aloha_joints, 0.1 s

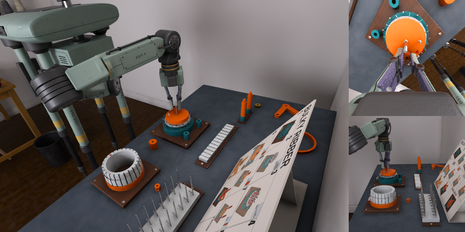R joints 55 110 -67 131 121 -93 132, 527 95 104, 0 0 -100, -77 -63 0, 14. Torso joints 579. Base. Camera 983 -438 516, -55 62 -55, 79 60 -11
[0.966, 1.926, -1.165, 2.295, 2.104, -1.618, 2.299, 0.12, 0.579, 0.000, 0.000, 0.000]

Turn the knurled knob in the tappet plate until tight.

[0.966, 1.930, -1.171, 2.292, 2.102, -1.620, 2.634, 0.06, 0.578, 0.000, 0.000, 0.000]
